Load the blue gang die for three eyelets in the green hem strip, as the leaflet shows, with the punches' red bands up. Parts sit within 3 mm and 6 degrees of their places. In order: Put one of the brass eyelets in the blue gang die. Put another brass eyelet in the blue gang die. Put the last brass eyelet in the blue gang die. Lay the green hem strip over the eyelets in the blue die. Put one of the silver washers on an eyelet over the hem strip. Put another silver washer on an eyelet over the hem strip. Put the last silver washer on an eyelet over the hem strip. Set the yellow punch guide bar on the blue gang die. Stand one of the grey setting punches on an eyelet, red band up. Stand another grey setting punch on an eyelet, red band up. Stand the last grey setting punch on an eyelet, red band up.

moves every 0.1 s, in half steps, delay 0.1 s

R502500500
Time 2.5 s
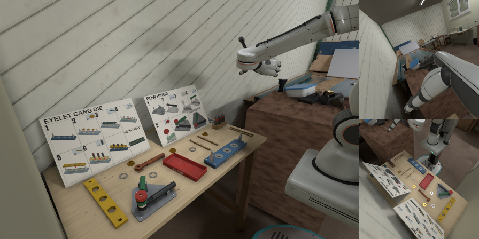C523 R608539510507547588598481502136t521485675i530648677m506649678r482650673l460647646e650484393

Ri499500500m500497500
Ri497500500m500473498r500485502l500497502
Ri494500500m501438479r501441491l502469509
Ri493500499m502424446r502417458l509424494
Rm503446440r503431425l510414454
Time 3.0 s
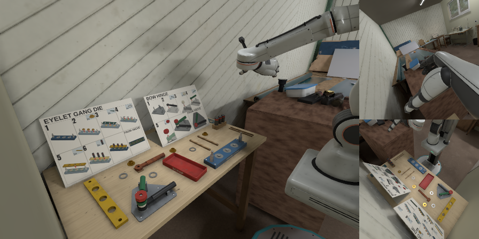C523 R608539510507547588598481502118t521485675i525648677m506599665r483606670l462625654e650484393

Rm502478458r502469435l506447436
Rl501487452
Rm500498491r501500492l499502479
Ri500501500m500500493r501500497l501501493
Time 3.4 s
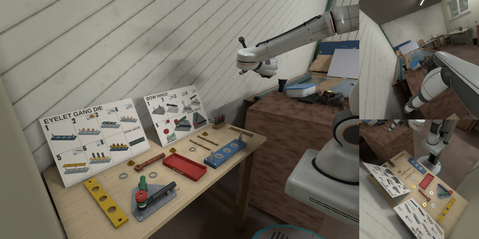C523 R608539510507547588598481502097t521484675i522643678m509562611r485557596l469555591e650484393

R492508501498500500500t500506501i500496500m500500495l501500496
R478524502492500501500t500511501i500490500
R459544505486500501500t500513501i500488500
R443562506482500503500t500513500i500489500
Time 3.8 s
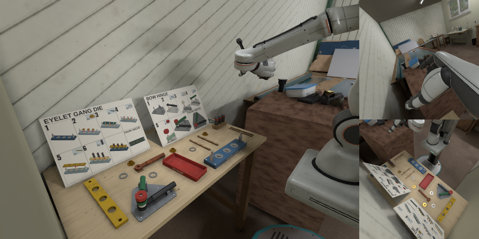C523 R605543510507550586598482503084t522493676i522635678m509562605r486557594l469555585e648484394

R433574505480500502500t499512500i499488500
R431574505480500502500t499512500i499488500
R433574505478500502500t500513500i500489500
R434576503478498502500t500511500i500489495
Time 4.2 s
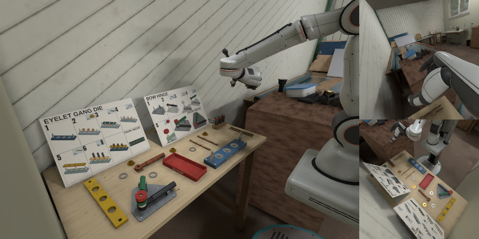C523 R591559511508562578599483503061t521509677i521620678m509562605r486557594l469555585e635486403

R434578501480498504500t501510499i500488488
R436576501480498504500t500509494i501488481
R436576501480496504500t500510486i502489484
R438576501480496504500t501508484i503490491
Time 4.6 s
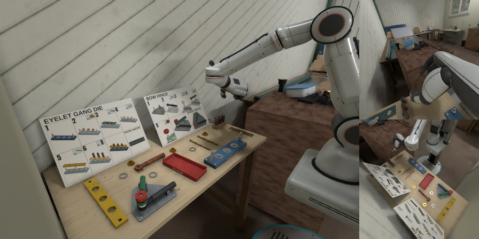C523 R576577511507573568599485505038t522523673i522603662m509562605r486557594l469555585e620492412

R438578499480498504500t500503492i502490498
R438580499480496504500t502505491i501494500
R438580499479496506500t502510494i500496500
R442576497481496507500t502511495
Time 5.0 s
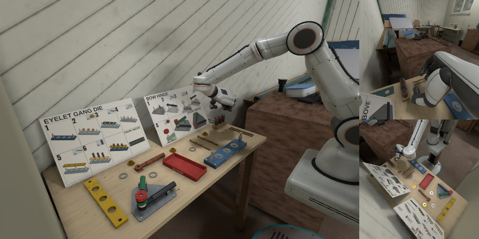C523 R562595510506582556599488507024t523531658i525592657m509562605r486557594l469555585e607501419

R442578497481496507500t501509498
R442580497481496507500t500500499i500498499
R444582498481496509500i501495498m500500499r500501499l501501498
R444582496481496509500t500499500i500499500m500500501r500501500l501500499
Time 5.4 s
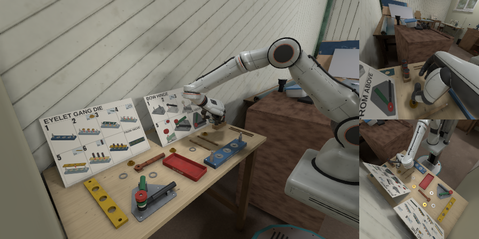C523 R549614508503590544599492509015t524540654i525591656m509561605r486557594l469555585e595512425

R452568496485496507500t500502500i500499500m500500501
R464552497489496507500t501508498i501496498m500501498r499500498l500500498
R480530498494498506500t500503500i500501500m500501500r500500501l500500501
R494510500496498504500r500500501l500500501
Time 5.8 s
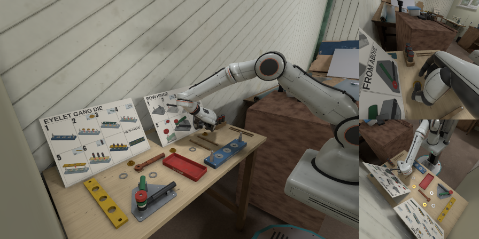C523 R539628507499593536599497511010t525543653i526587655m509562604r486557592l470556583e587523429

Rm500500502
hold
hold
hold
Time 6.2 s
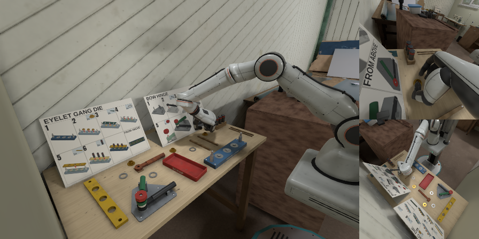C523 R538629507498594534599498511013t524542654i525590656m509562606r486557594l470555585e587524429

R502496500
R504494500
hold
hold
hold
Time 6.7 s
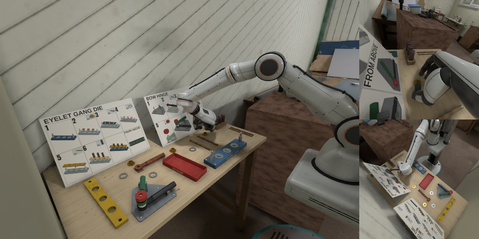C523 R539628507498594534599498512013t524542654i525590656m509562606r486557594l470555585e587524429

R508508497500498500500
R513518493
R511522493
R504520494
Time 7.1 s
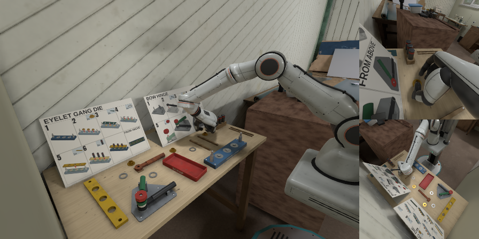C523 R540631506498594534599498512013t524542654i525590656m509562606r486557594l470555585e587523429

R504520498
R504518500t500504500i500498500
R502510500t500506500i500492500
Ri501490500
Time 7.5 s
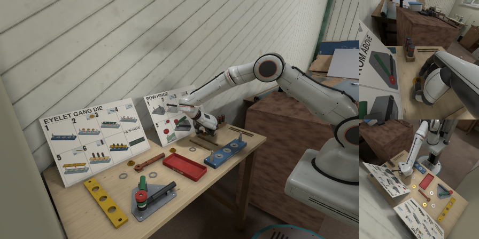C523 R540636506498594534599498512010t524544654i525590656m509562606r486557594l470555585e586525430

R502498498500502500500t500503500i500495500
Rt500502500i500496500
Rt500499499i500498499m500500499l500500499
Rt501501498i501496498m500500496r500500497l500501497
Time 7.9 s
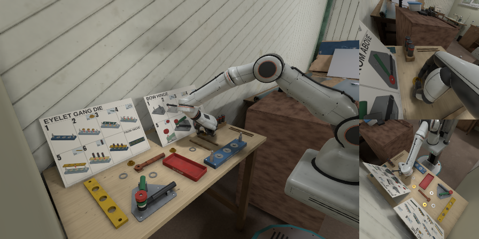C523 R540636506498594534599498511004t524548655i525583657m509562605r486557594l470555585e586525430

Rt501504498i501495497m500499495r500500496l501501496
Rm500500495r500500496l501501496
Rt500505499i501496499m500500495r500500496l501501496
R502498500t499503499i500497499m500500496r500500496
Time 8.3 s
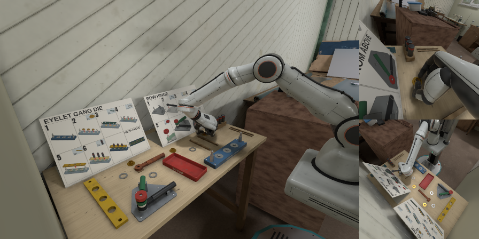C523 R540636506498594534599498511004t525547654i526582656m509561599r486557589l470557580e586526430

Rm500500496r500501496l500501497
Rt500503499m500501497l500501497
Rr499502498l500500499
hold
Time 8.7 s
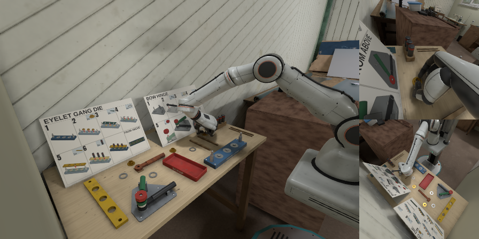C523 R540636506498594534599498511004t524547655i526582657m509563594r486559585l470558576e586526430

hold
R502500500
hold
Rm500500501
Rt501504498i501496498m500500499r500500499l501500499
Rm500500498r500501498l500501498
R502496500m500501497r500501497
R504486498t500505498i501495498m500501497r500501497l500501498
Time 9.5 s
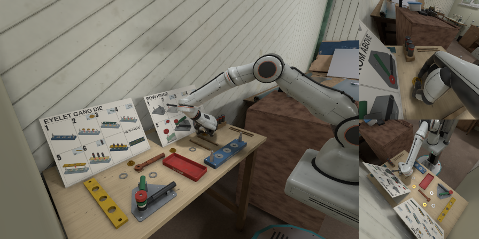C523 R540636506498594534599498511004t525547654i526582657m509563593r486559583l469558575e586526430

R506468496500498502500t500503499i500497499m500500499
R509452491m500500501r500500501l501500501
R522444476500496500500m500499503l501499502
R540444453500494500500t500504498i501496498m500500502
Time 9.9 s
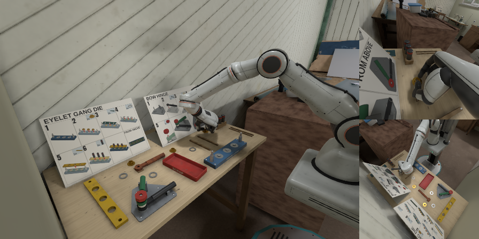C523 R541629504497594534599499513005t525547655i526582657m509563592r486560582l469559574e589521428

R555454434500494500500t500503499i501497499
R564470423500496498500t500504498i501496498
R567482419500496498500m500500499r500500499l500501499
R567486415500496498500t500505498i500495498m500501497r500501498l500501498
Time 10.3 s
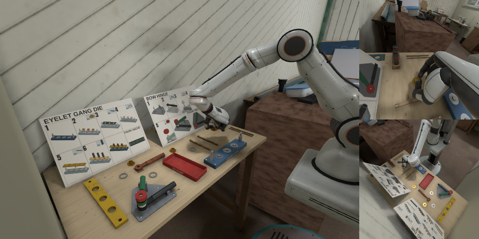C523 R553620490495594535598499518004t525547654i526582657m509563593r486560583l469558575e599506419

R569488417498496498500i501494497r499501497l500501498
R571488415498496498500t500506498m500501497l500501498
R564500423498496498500
R558522430498496498500r500501499
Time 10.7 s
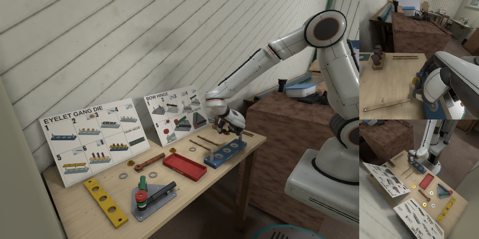C523 R567618472493593535598499522005t524547655i526582657m509564590r485560580l469559573e612495408

R542536451498496498500
R522540476
R507528493
R502514498
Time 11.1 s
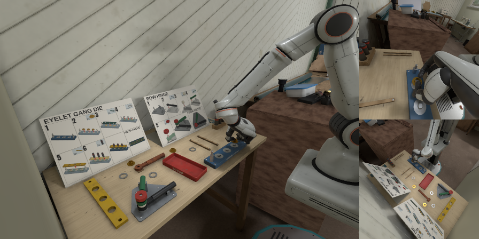C523 R574625463493593535597498525005t524547655i526582657m509564589r486561580l468560573e616492404

R502500500498498500500t501506497
Rt501504498i501496498
Rt500503499i500497499m500499502r500499501l501499501
R502504498t500503499m500499503r500499502l501499502
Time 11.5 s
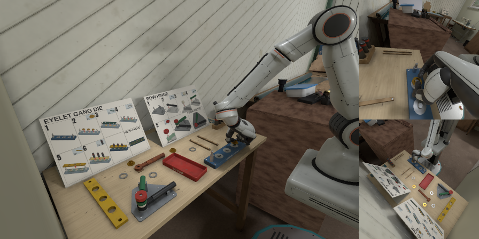C523 R574626463493594534597498526005t525547655i526582657m509564589r486561580l468560573e615493405

R502512498m500499504r500499503l501498503
R500516498r500499503
R500516500
R502510500
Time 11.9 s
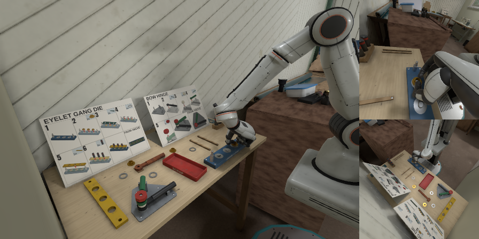C523 R574629463493594534597498525004t524547655i525582657m509563593r486559583l469558576e613494405

Rm500500502l501500501
hold
R502500500
hold
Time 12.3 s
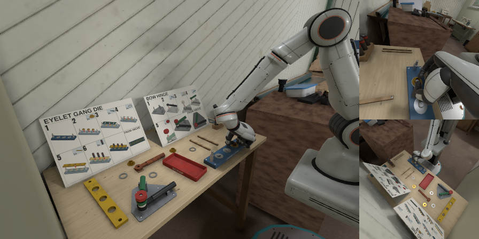C523 R574630463493594534597498526004t524547655i525582657m509563595r486559584l469557576e612494405

Rt500501499i500499499
R502498500t500501500i500500501
R502498500500498500500t500499500i500501500
Rt500498500i500502500
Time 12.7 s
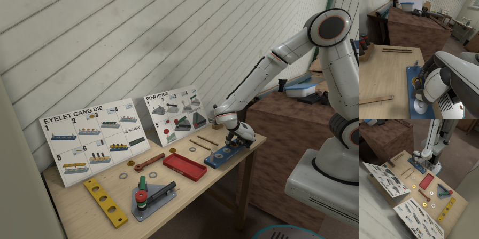C523 R574630463493594534597498526004t524547655i525582658m509563595r486559584l469557576e612494405

Rt500497500i500503500
Rt500496500i499507500m500499504r500498504l500498503
R500492500i499506499m500498506r500497505l501497504
R498478500500502500500i499505499m500499508r500497505l501498504
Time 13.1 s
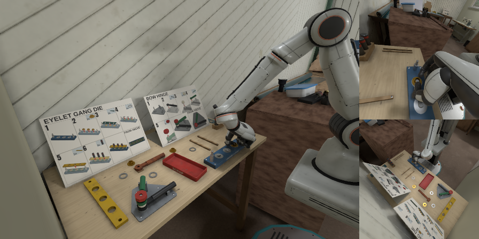C523 R574630463493594534596498526010t524543655i525588657m509562598r486558586l469556578e612494405

R482468499500496500500m500500503r500500503
R456470499500484500500m500500503r500500503l501500502
R432478501500478500500m499501502l500500502
R414488501500476502500t500501500m499501503r500500503l500500502
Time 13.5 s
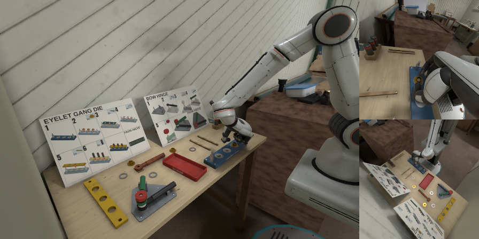C523 R567624463490594533594498533013t524542655i524591657m509561603r486556591l470555582e614493404

R406496499502476502500i500499500r500501502l500501502
R404500498502476502500m500500501
R404502500500474502500
R406502501500474502500
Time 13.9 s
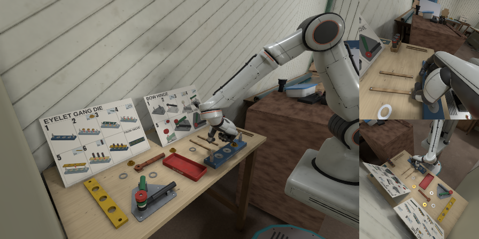C523 R546623462485594531587498549012t524543655i524591657m509562605r486557593l470555584e606497403

R406500499502474502500
R404500500502474502500
R404502500500474504500
R406502501500476504500
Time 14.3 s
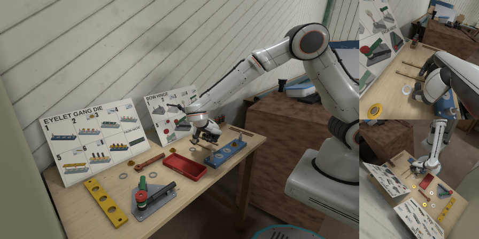C523 R524624462480594528576497565012t524543655i524591657m509562605r486557594l470555584e597503403

R406502501502476504500
R404504500502478504500
R410510501500478502500
R420518500500478502500
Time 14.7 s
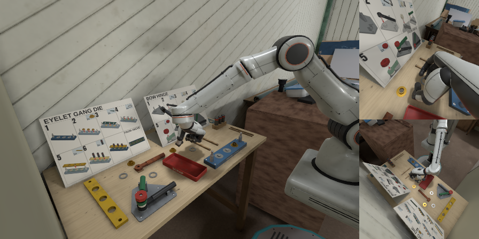C523 R503625462475594524565497576012t524543655i524591657m509562605r486557594l470555584e589511403

R440522499502478504500
R468524501502480504500
R488518501500486504500
hold
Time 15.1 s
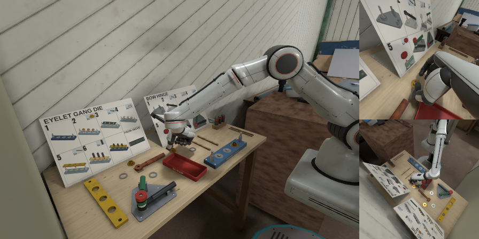C523 R491631462472594521553497585012t524543655i524591657m509562605r486557594l470555584e583518403

R502498500
hold
hold
R504508502500498500500
R504518502500496500500
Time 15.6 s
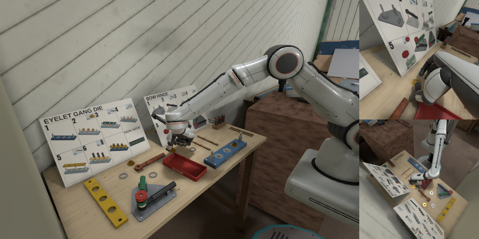C523 R491631462470593520552498586012t524543655i524591657m509562605r486557594l470555584e583517403

R502522500
R502518500t500502500i500497500
Rt500508500i501491500
R502500500500502500500t500500499i500499499
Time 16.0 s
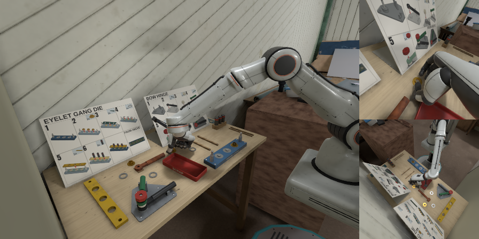C523 R491636462470593519550498586011t524543655i525591657m509561605r486557594l470555584e582519404

Rt500502499i500497498m500500498r500500499l500500499
Rt500501500i501495500m500500501r500500501l501500500
Ri500496501m500500501r500500501
Rt500503501i500496501
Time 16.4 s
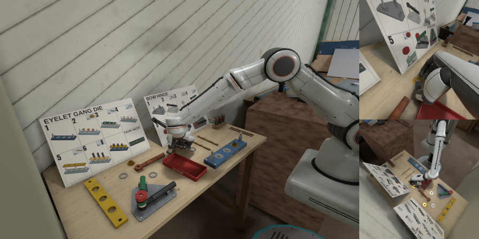C523 R491636462470593520551498586005t524547654i525585656m509561604r486557593l470555584e581519404

Rt500500499i500499499
Rt501502498i501497498m500501498r500500498l500500499
Rt501503498i501496498m500500496r500500496l500500497
Rt500504498m500500495r500500496l500500496
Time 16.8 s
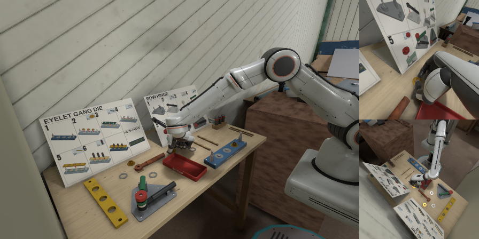C523 R491636462470594520551498586004t524547654i526583657m509562605r486557594l470555584e581519404

Rt500505498i500495498m500500495r500500496l501501496
Rt500506498m500500495r500500496l501501496
Rt501507498i501494498m500500496r500500496
R502490500m500500496r500501496l500501497
